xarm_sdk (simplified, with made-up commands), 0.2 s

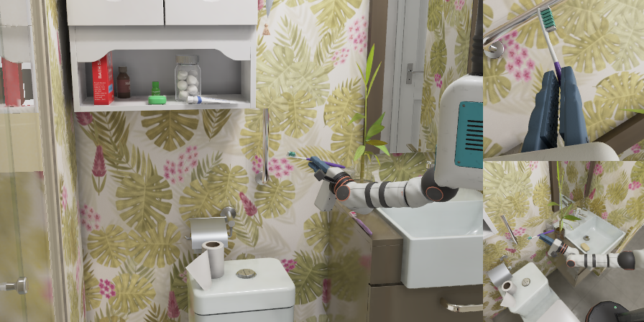R 561 -488 265, 82 -46 33, -35 5 93, 7. Camera -78 1199 707, 45 -86 -24, -89 -46 0
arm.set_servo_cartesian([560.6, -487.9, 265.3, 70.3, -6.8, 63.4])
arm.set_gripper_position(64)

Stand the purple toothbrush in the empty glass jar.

arm.set_servo_cartesian([562.7, -497.2, 271.9, 68.7, -15.3, 60.7])
arm.set_gripper_position(0)
